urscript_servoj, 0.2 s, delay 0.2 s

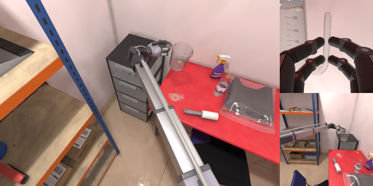R joints -2 208 259 -77 -76 -1, 1062 -205 374, 26 -94 -21, 96 26 3, 5, tips 18 -10 145, 18 11 146, -18 10 146, -18 -10 147. Torso joints 847. Camera 351 170 976, 57 -14 -81, -29 -96 -4
servoj([-0.0278, 0.208, 0.259, -1.3486, -1.3333, -0.0200])
rq_move(245)
set_thumb([0.018, -0.010, 0.145])
set_index([0.018, 0.011, 0.146])
set_middle([-0.018, 0.010, 0.146])
set_ring([-0.018, -0.010, 0.147])
set_torso([0.847])

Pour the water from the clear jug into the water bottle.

servoj([0.0185, 0.196, 0.246, -1.3110, -1.2528, 0.0949])
rq_move(255)
set_thumb([0.019, -0.002, 0.143])
set_index([0.019, -0.003, 0.140])
set_middle([-0.017, -0.003, 0.140])
set_ring([-0.017, 0.009, 0.138])
